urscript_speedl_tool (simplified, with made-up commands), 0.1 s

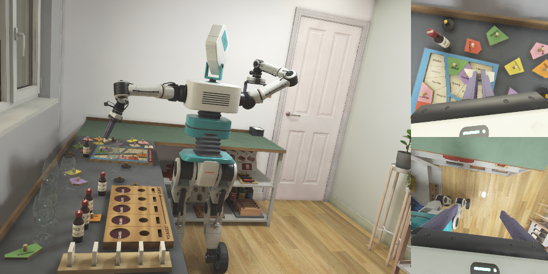R 371 192 2253, 0 100 0, 97 0 22, 128. L -584 520 1966, -30 94 -18, -52 0 86, 11. Base. Camera 614, 3 22 98, 99 -13 0

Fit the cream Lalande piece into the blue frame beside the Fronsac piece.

right: speedl(in_tool([0.000, 0.000, 0.000, 0.00, 0.00, 0.00]), a=5)
right: rq_move(0)
left: speedl(in_tool([0.009, 0.005, 0.116, -0.09, 0.30, 0.27]), a=5)
left: rq_move(255)
set_base([0.000, 0.000, 0.00])
